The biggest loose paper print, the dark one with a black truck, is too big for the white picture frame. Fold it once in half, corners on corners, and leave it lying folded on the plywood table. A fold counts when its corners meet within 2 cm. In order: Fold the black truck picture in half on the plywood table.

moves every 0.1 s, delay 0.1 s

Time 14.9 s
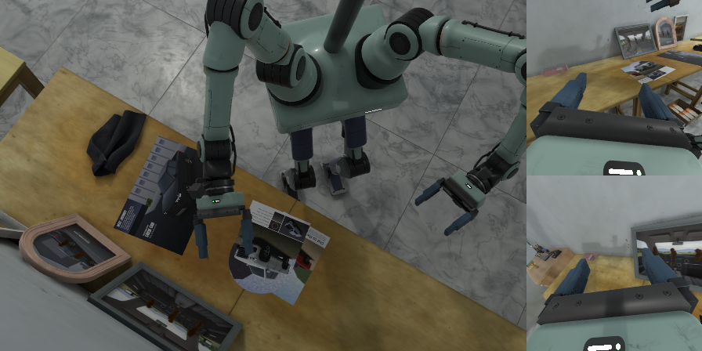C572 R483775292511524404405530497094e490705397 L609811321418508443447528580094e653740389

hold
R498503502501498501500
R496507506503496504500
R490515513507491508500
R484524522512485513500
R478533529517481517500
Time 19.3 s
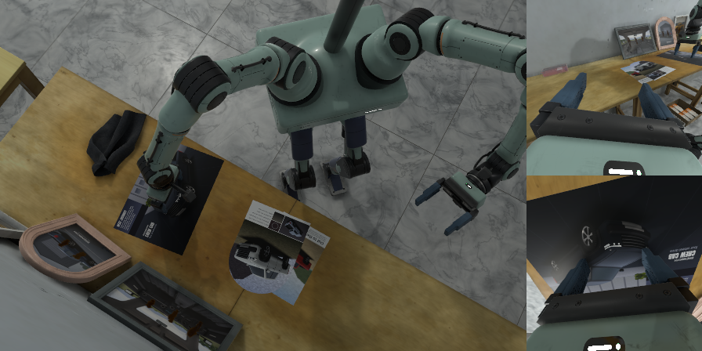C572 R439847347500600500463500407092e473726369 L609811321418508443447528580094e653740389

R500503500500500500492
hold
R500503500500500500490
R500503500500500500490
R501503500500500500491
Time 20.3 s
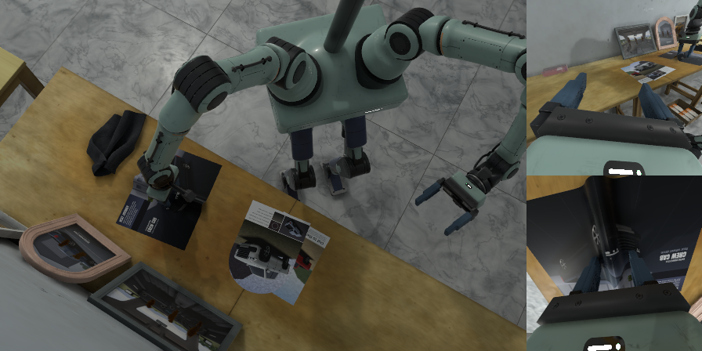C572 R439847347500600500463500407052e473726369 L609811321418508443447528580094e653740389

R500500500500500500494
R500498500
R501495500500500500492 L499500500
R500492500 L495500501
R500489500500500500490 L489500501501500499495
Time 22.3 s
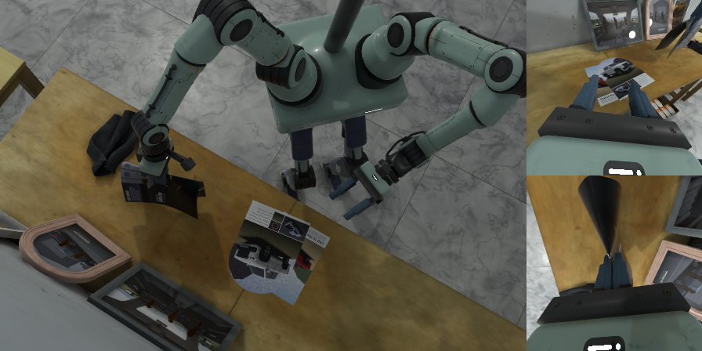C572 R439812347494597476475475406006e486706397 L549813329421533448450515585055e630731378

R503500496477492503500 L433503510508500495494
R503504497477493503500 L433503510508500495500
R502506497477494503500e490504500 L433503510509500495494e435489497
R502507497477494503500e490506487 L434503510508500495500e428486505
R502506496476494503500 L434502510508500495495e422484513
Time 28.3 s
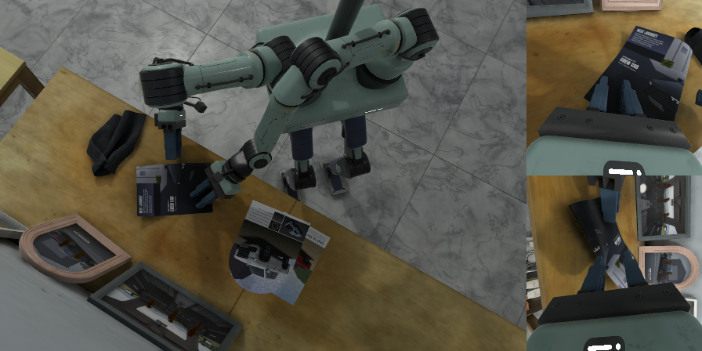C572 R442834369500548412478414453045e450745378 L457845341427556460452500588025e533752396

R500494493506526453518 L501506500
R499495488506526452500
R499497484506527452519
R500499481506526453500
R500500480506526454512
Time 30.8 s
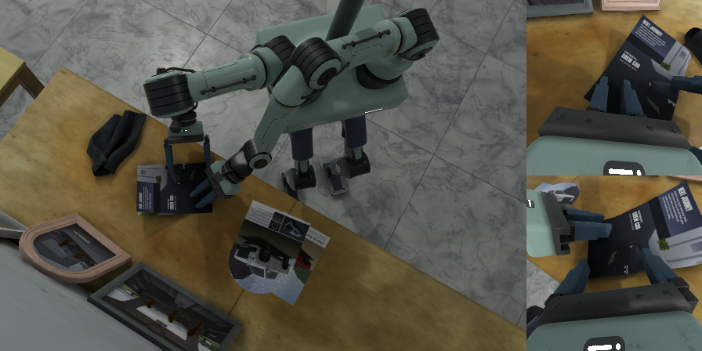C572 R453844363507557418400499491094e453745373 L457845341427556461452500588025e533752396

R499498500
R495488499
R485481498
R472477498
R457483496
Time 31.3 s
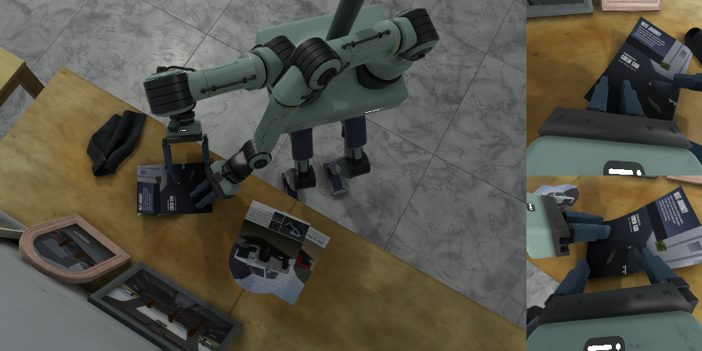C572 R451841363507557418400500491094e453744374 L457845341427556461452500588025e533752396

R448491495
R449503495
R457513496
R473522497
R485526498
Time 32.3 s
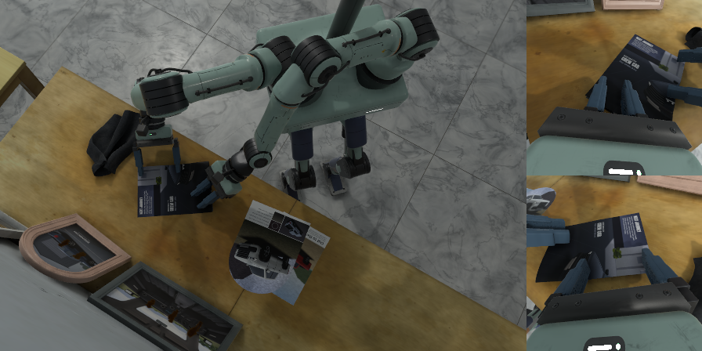C572 R431845362508557418400500491094e450749375 L458843341428557460452500588043e533752397

R525478502 L526465496500500500521e517465503
R532488503 L537465495
R529502503 L542466494500500500520
R520516502 L543466494
R511524501 L542468494500500500507
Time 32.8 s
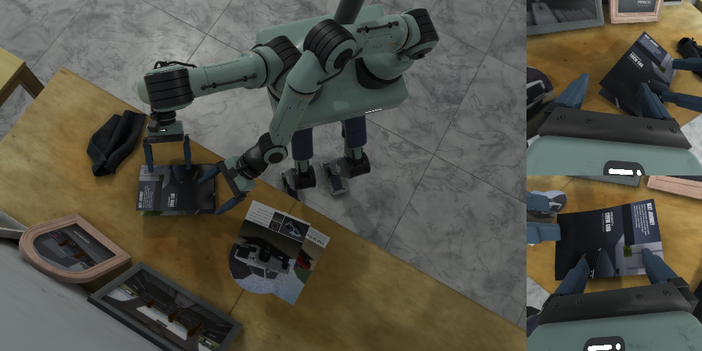C572 R440840362507557418400499491094e454742375 L469830340428557460452500588087e539739399

R504522500 L536473495
R501517500 L527480497
L515489498
R500508500 L507495498
R500501500
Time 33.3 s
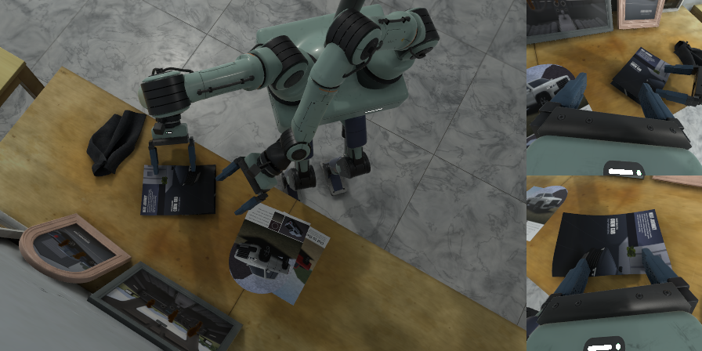C572 R442845362508556417400500491094e451748374 L481821338428557460452500588094e549728397

R500491500e508488498
R500481501
R500470501
R499466502
R497467502500500500500
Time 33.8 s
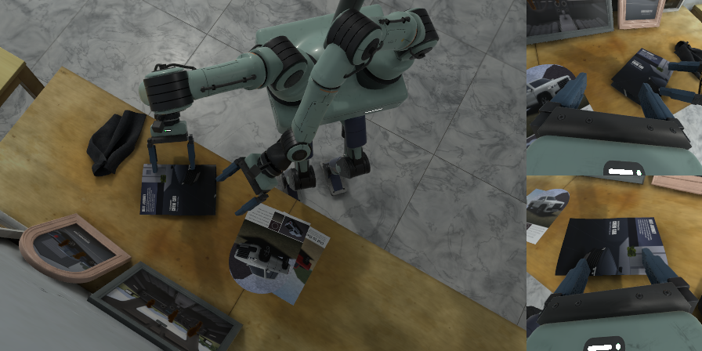C572 R442839363507557418400500491094e454743375 L482821338428557460452500588094e550727397

R497477502
R498487501
hold
hold
hold
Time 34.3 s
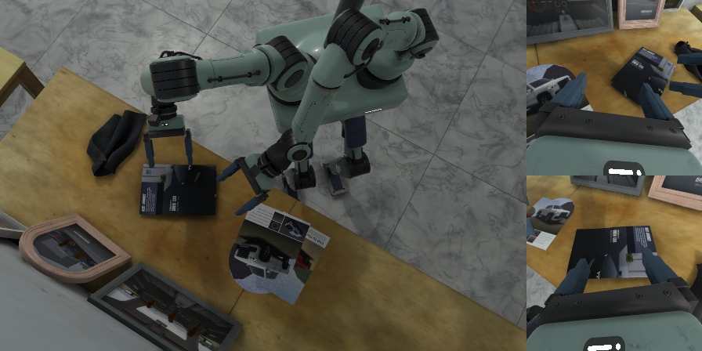C572 R441832363507557418400500491094e458735377 L481821338428557460452500588094e550727397

hold
hold
hold
hold
hold
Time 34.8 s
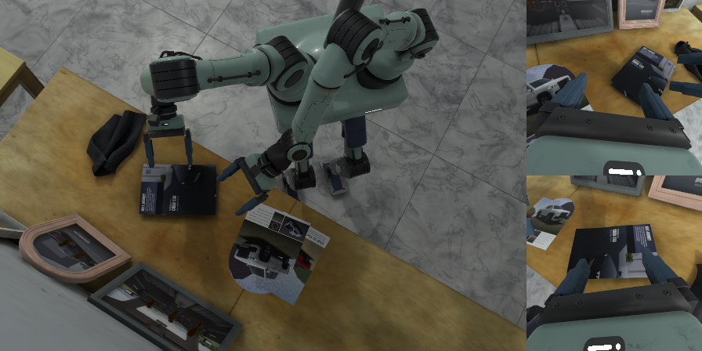C572 R441832363507557418400500491094e458735377 L481821338428557460452500588094e550727397

hold
R504502499500503500500
R507505498500506500500
R511508497500509500500
R512510497500510500500
R510517498
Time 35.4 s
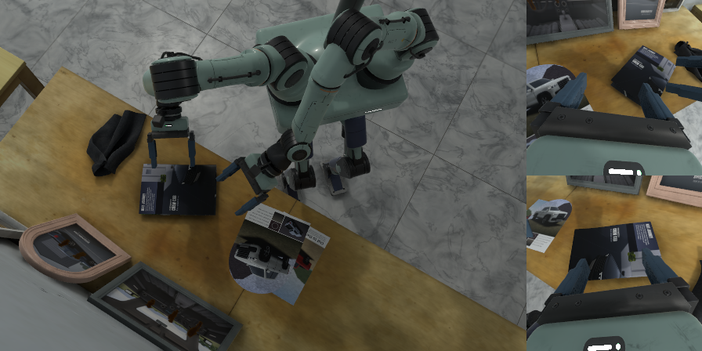C572 R443833363502557418400500497094e458735377 L481821338428557460452500588094e550727397

R506525499
R502531500500502500500
R500533500
R500527500
R500519500
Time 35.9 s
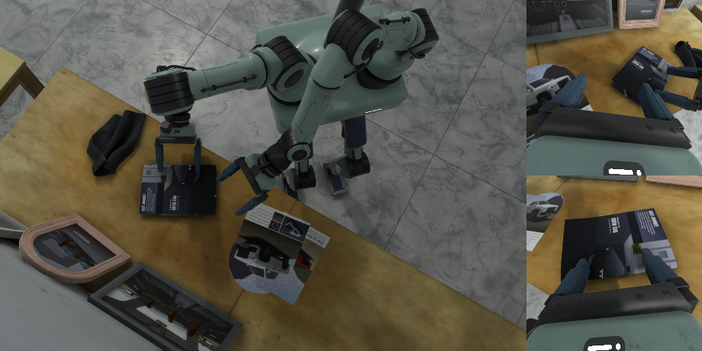C572 R445843362498557418400500502094e454743374 L481821338428557460452500588094e550727397

hold
R500507501
R500499501
R500489501
R500478501
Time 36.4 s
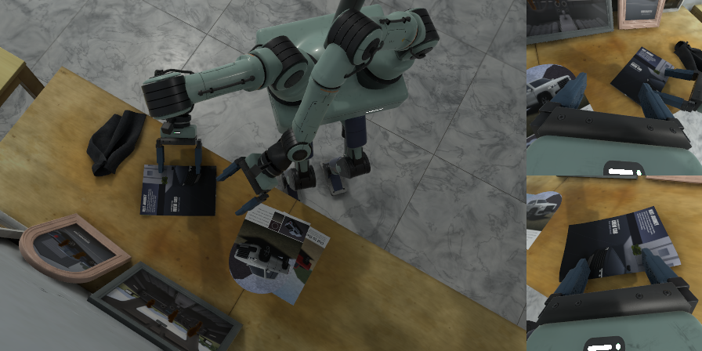C572 R445845362498556417400500502094e452747373 L482821338428557460452500588094e550727397

R500468501
R499466502
R498469502
R497479502
R498488501
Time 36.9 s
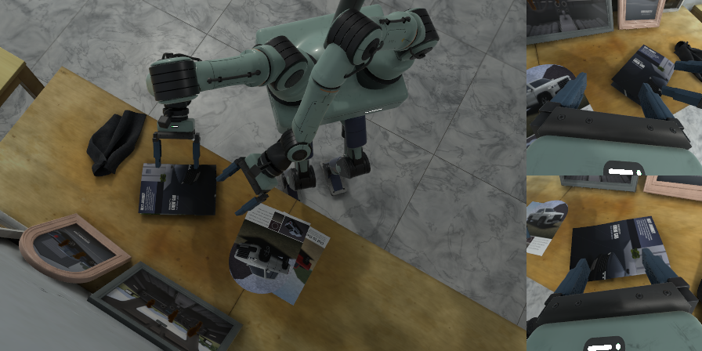C572 R445834363498557418400500502094e458736376 L481821338428557460452500588094e550727397

hold
hold
hold
hold
hold
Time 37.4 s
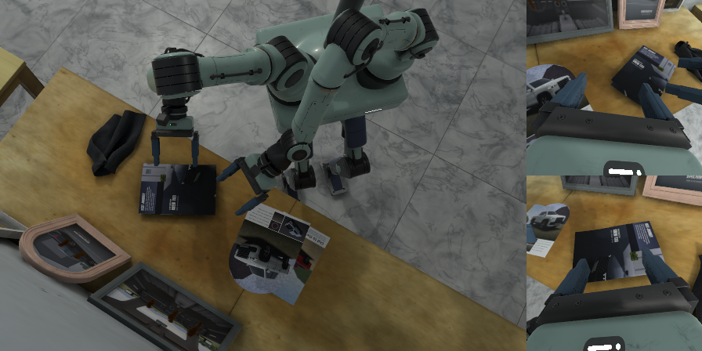C572 R444832363498557418400500502094e459733378 L481821338428557460452500588094e550727397

hold
hold
hold
R511502499
R522504498
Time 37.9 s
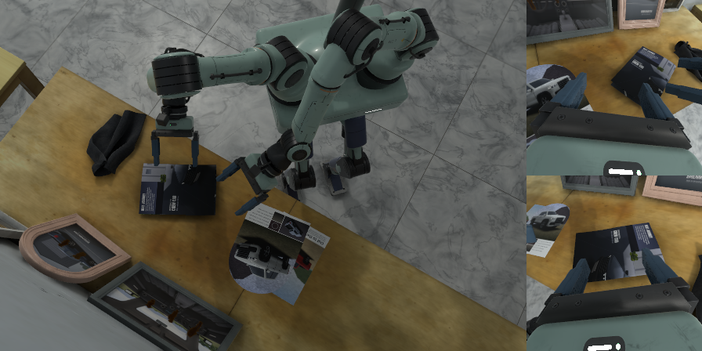C572 R444832363498557418400500502094e459733378 L481821338428557460452500588094e550727397

R533507497500500499500
R534509496
R527517497
R516526499
R507533500
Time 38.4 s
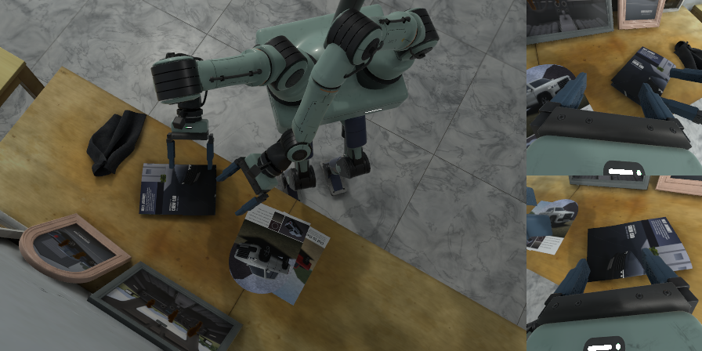C572 R455835362498557418400500502094e459734376 L482821338428557460452500588094e550727397

R502534500
R500527500
R500519500
R500510500
R500507500
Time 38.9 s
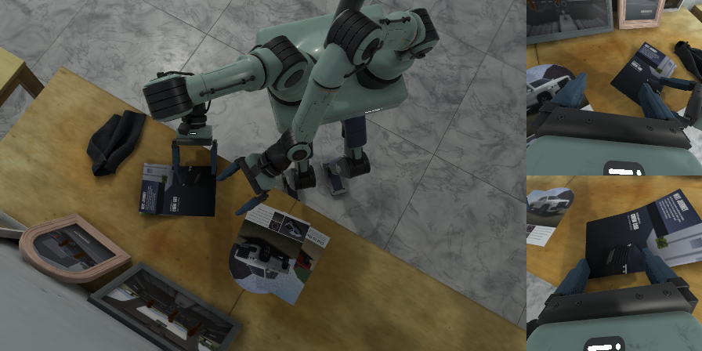C572 R456845362498556417400500502094e453747372 L482821338428557460452500588094e550727397

R500499500 L499501500
R500489500e510482500
R499480500e515472503
R496472500e518466506
R489473501
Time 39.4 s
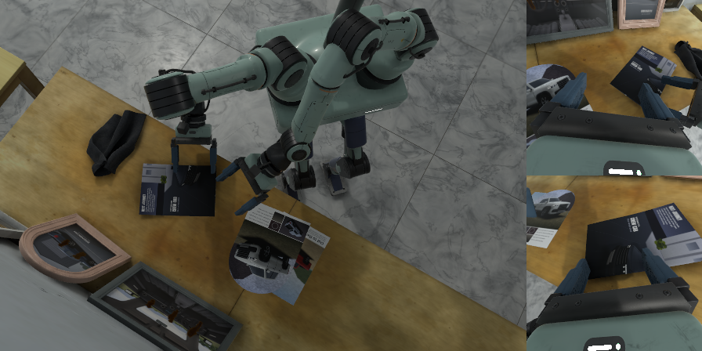C572 R456842362498557418400500502094e454745372 L481821338428557460452500588094e550727397

R480479501
R472489501
R469500501
R475510501
R486519500
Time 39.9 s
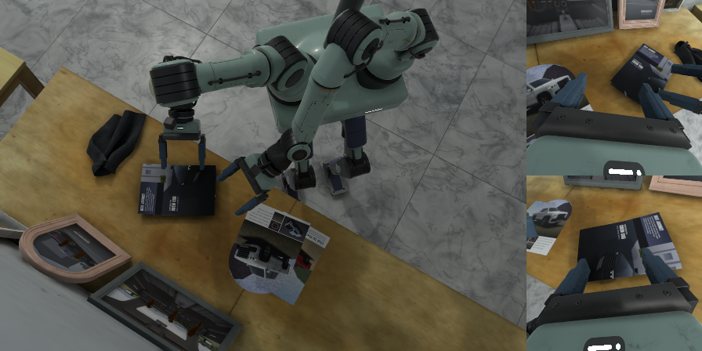C572 R448836362498557418400501502094e458736375 L482821338428557460452500588094e550727397

R494525500
R499529500
R500525500
R500519500
hold
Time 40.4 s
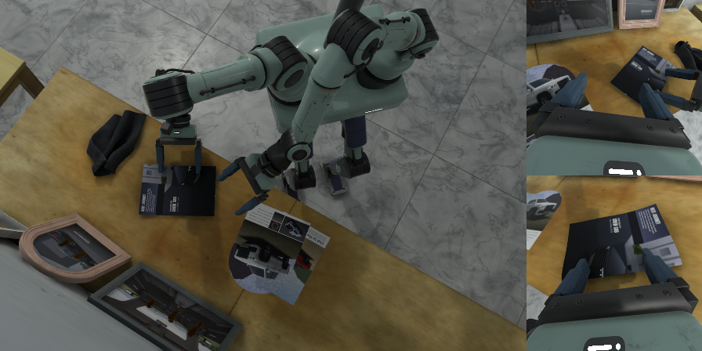C572 R445845362498557418400500502094e453746373 L481821338428557460452500588094e550727397

R500507500
R500499500
R500488500
R500478501
R500468501
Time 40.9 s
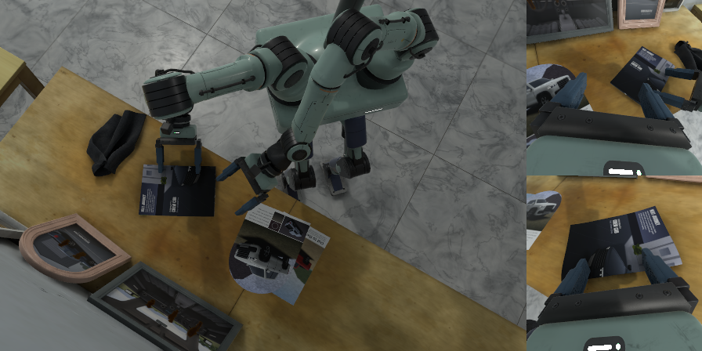C572 R445844362498557418400500502094e453746373 L481821338428557460452500588094e550727397

R499466502
R498469502
R498479502
hold
hold
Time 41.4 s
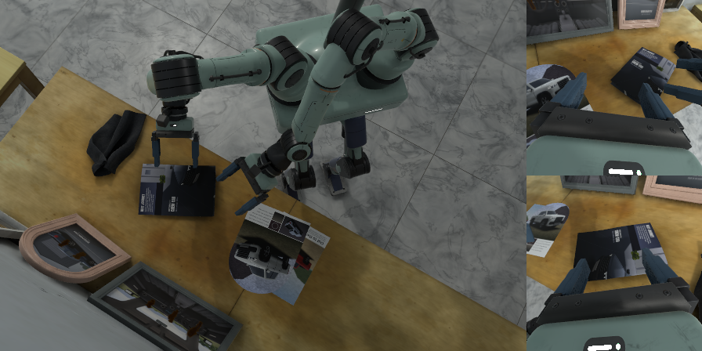C572 R444832363498557418400500502094e459734377 L481821338428557460452500588094e550727397

hold
hold
hold
hold
hold
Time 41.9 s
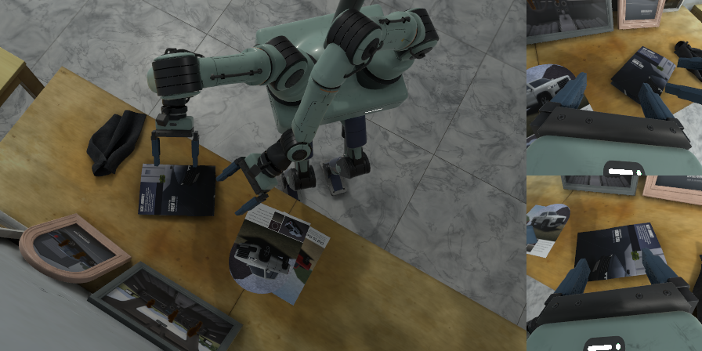C572 R445832363498557418400501502094e460733377 L481821338428557460452500588094e550727397

hold
hold
hold
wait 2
R507505497
R514511495500501501500
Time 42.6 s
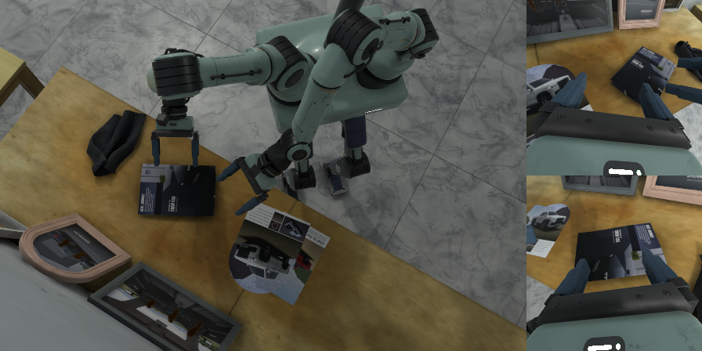C572 R444832363498557418400501502094e459733377 L481821338428557460452500588094e550727397

R518518494
R515523495
R509524497
R505523499
R502521500
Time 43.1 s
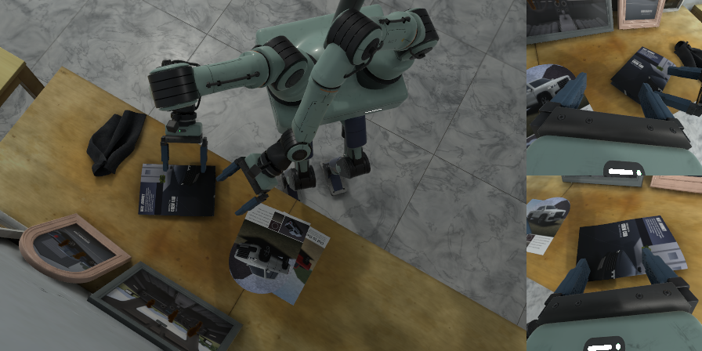C572 R450839361497557418400500503094e457738374 L481821338428557460452500588094e550727397

R501518500
R500514500
R500511500
R500508500
hold
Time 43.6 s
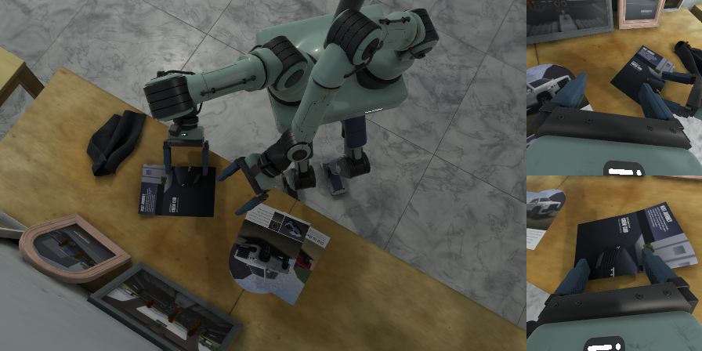C572 R450845361497557418400500503094e453746372 L482821338428557460452500588094e550727397

hold
hold
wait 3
R500502500
R500499500
R500497500
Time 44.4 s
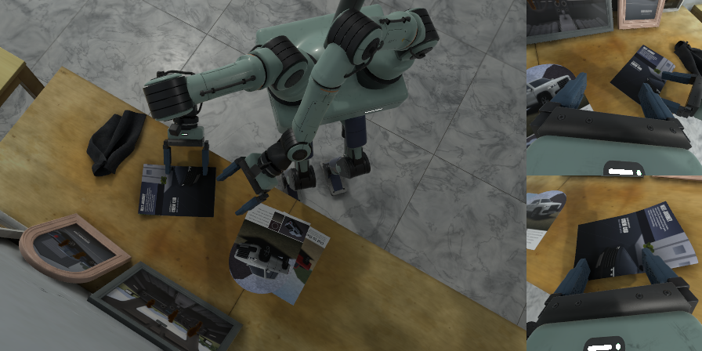C572 R450845361497556417400500503094e453747372 L482821338428557460452500588094e550727397

R500495500
R500493500
R500493500
R500493500
R500493500
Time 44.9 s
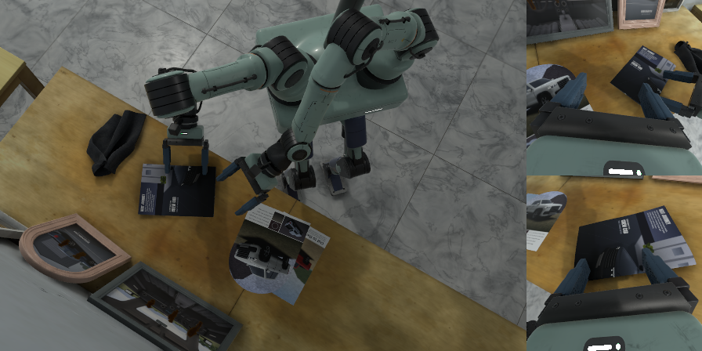C572 R450843361497557418400500503094e454744373 L482821338428557460452500588094e550727397

R500491500
R500489500
R499486501
R498483501
R496479502
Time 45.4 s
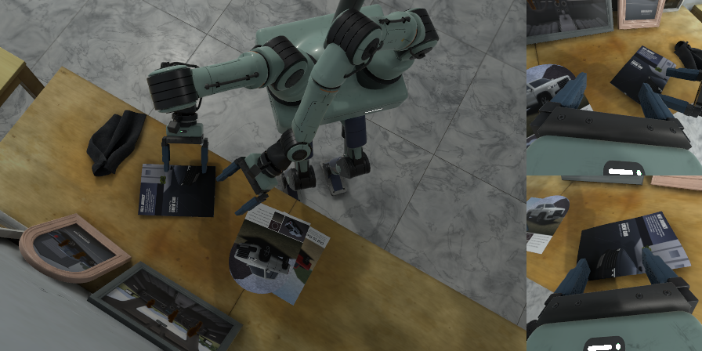C572 R450839361497557418400500503094e456740374 L481821338428557460452500588094e550727397

R495476503
R496481502
hold
hold
hold
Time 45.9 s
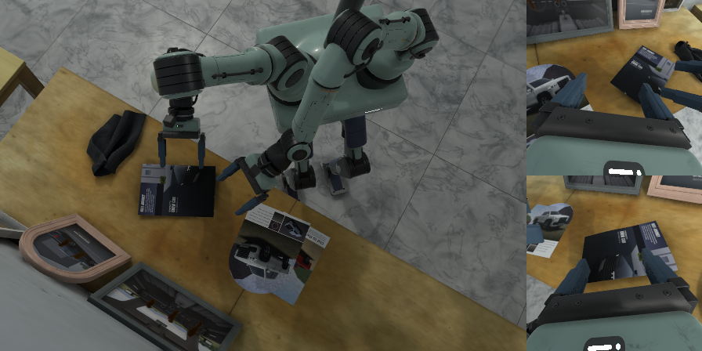C572 R449832362497557418400500503094e460732377 L482821338428557460452500588094e550727397

hold
R496496502
R490491504
R480482508
R472475511
R466470513
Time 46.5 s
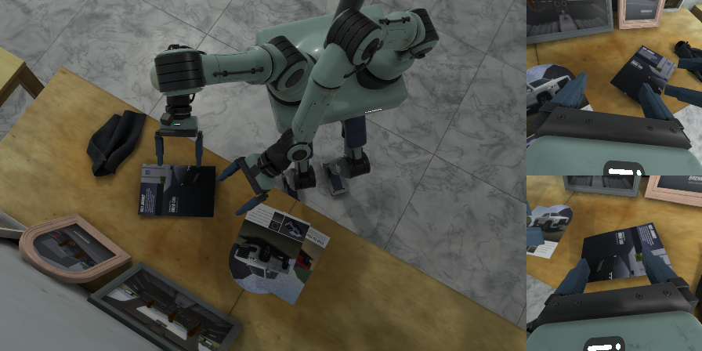C572 R446830363497557418400500503094e461730379 L481821338428557460452500588094e550727397

R465469514
R470473513
R476478510
R486487506500501499500
R492493503
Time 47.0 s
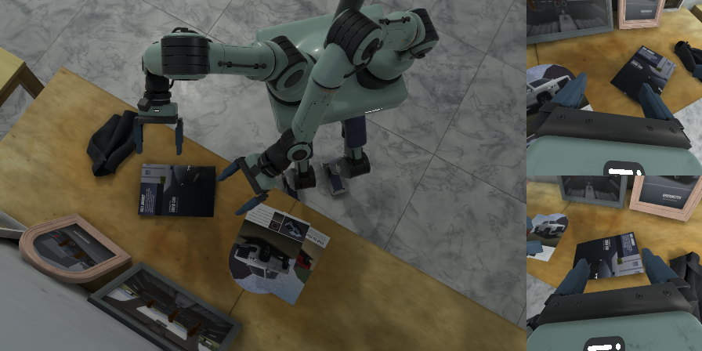C572 R434819368497557418400500503094e464724384 L481821338428557460452500588094e550727397

hold
R499499500500500500500
hold
hold
hold
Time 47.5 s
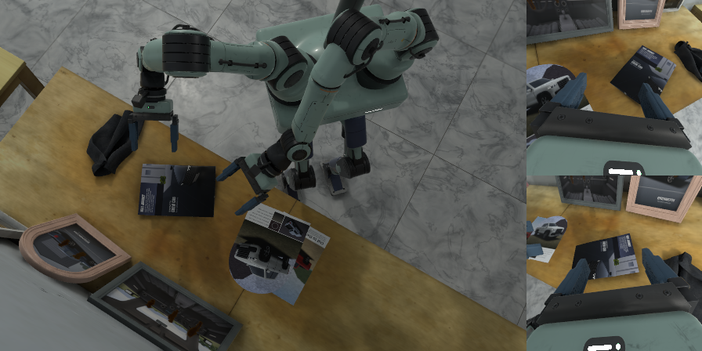C572 R432817369497557418400501504094e465723384 L481821338428557460452500588094e550727397

hold
hold
hold
hold
hold
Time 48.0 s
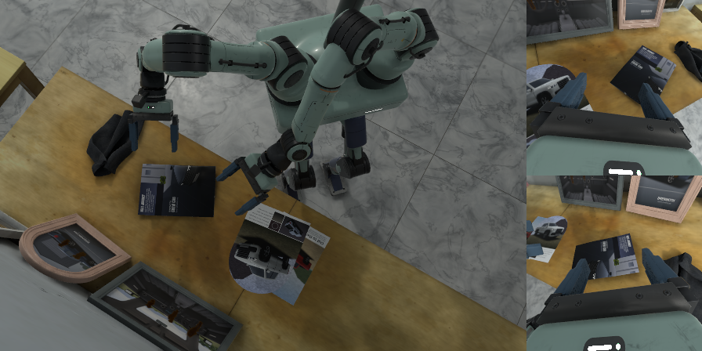C572 R432817368497557418400500504094e465723384 L481821338428557460452500588094e550727397

done
